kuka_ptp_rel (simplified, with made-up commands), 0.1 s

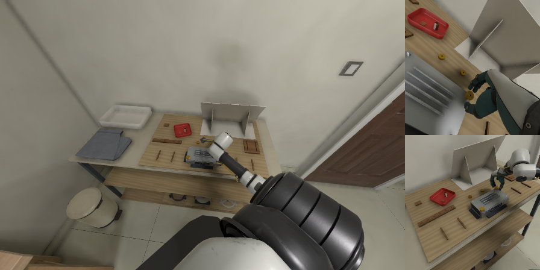R joints -3 31 96 2 -67 52, 415 -473 81, 0 -1 -100, 72 -69 0, 32, tips 15 23 124, 24 69 125, 7 70 125, -10 40 64, -21 39 58. Torso joints 456. Base. Head -39 45. Camera 53 -56 760, 55 -44 -71, -63 -78 0

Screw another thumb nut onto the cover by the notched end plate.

PTP_REL {A1 -1.56, A2 3.48, A3 0.08, A4 8.27, A5 4.80, A6 -9.56}
GRIP(30.7)
